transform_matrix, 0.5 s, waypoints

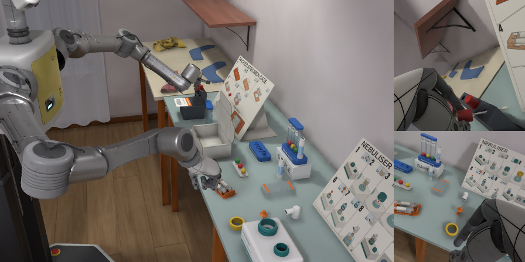R 640 -248 202, -18 22 -96, 97 22 -13, 1, tips 16 38 134, 17 63 136, 7 47 81, -11 44 72. L 595 757 107, -8 41 -91, -19 -90 -39, 4, tips 16 -36 134, 18 -65 135, 7 -47 70, -11 -45 61. Base. Camera 658 -1283 965, -3 88 -48, 100 3 0
right matrix: -0.182 0.967 -0.180 0.640 0.951 0.220 0.218 -0.248 0.251 -0.131 -0.959 0.202; gripper: 0.001; thumb: 0.016 0.038 0.134; index: 0.017 0.063 0.136; middle: 0.007 0.047 0.081; ring: -0.011 0.044 0.072
left matrix: 0.979 -0.186 -0.080 0.595 -0.139 -0.903 0.407 0.757 -0.148 -0.387 -0.910 0.107; gripper: 0.004; thumb: 0.016 -0.036 0.134; index: 0.018 -0.065 0.135; middle: 0.007 -0.047 0.070; ring: -0.011 -0.045 0.061
base: 0.000 0.000 0.000

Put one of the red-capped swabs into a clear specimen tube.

right matrix: -0.182 0.967 -0.180 0.641 0.951 0.220 0.219 -0.248 0.251 -0.132 -0.959 0.201; thumb: 0.016 0.037 0.134; index: 0.017 0.063 0.135; ring: -0.011 0.044 0.071
left matrix: 0.863 -0.304 -0.404 0.607 -0.153 -0.919 0.365 0.758 -0.482 -0.253 -0.839 0.126; gripper: 0.000; thumb: 0.019 -0.058 0.126; index: 0.021 -0.044 0.127; middle: 0.007 -0.048 0.068
